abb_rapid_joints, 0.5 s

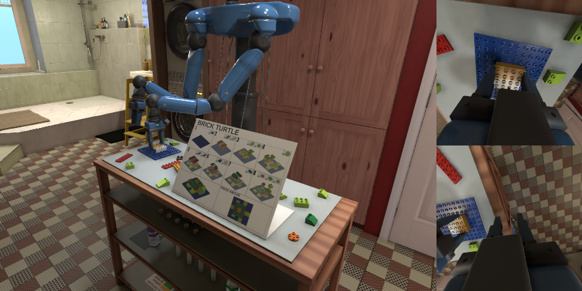R joints 15 7 117 0 -113 -10, 472 -318 128, 19 -5 -98, -9 -100 3, 35. L joints -42 30 69 0 -99 -53, 472 -143 49, 1 0 -100, -100 9 -1, 57. Torso joints 710. Base. Camera 1271 967 554, -71 -60 -36, -65 76 0
T_ROB_R: MoveAbsJ [14.8,6.6,117.5,0.2,-112.7,-9.6], vmax, fine, tool0;
T_ROB_R: g_MoveTo 34.7;
T_ROB_L: MoveAbsJ [-42.5,29.8,69.2,-0.1,-98.6,-52.7], vmax, fine, tool0;
T_ROB_L: g_MoveTo 56.7;
Set_torso [709.9];
Set_base [0.0,0.0,0.0];

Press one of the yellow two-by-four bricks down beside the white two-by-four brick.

T_ROB_R: MoveAbsJ [14.9,7.2,116.8,0.2,-112.7,-9.7], vmax, fine, tool0;
T_ROB_L: MoveAbsJ [-42.3,29.9,65.9,0.0,-95.9,-52.9], vmax, fine, tool0;
T_ROB_L: g_MoveTo 44.9;
Set_torso [708.2];
Set_base [-0.1,0.0,0.0];
